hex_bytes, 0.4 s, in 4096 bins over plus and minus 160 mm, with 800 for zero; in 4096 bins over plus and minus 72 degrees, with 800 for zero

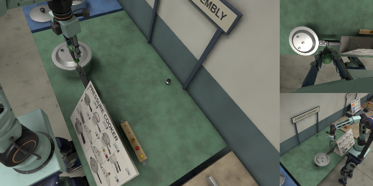R -228 598 538, -1 100 0, 73 0 -68, 30. Base. Camera 1767, 9 86 50, 99 -10 0

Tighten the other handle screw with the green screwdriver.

7F17FB8157F97FDB8CD91800800800
